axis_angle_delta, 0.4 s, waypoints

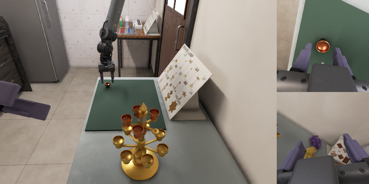R 398 -170 430, 89 42 -17, 38 -48 79, 94. L 12 446 60, 0 0 -100, 71 70 0, 52. Base. Camera 651 -263 597, -42 72 -55, 85 52 3

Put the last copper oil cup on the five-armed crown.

right position: 0.0 0.0 0.0; rotation: 0.23 -0.93 0.29 0.2
left position: -0.2 0.2 -2.4
base: 0.0 0.0 0.0
